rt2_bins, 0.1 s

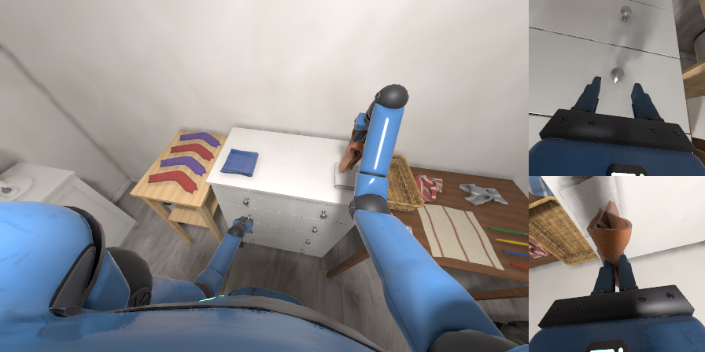R 727 -246 625, 38 -4 -92, 10 99 0, 13. L 507 203 119, 64 0 -76, -1 100 0, 55. Base. Head 11 52. Camera 105 15 1084, 61 12 -78, 20 -98 0

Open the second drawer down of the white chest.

0 128 128 128 128 128 128 236 128 128 127 128 128 128 105 128 128 128 128 128
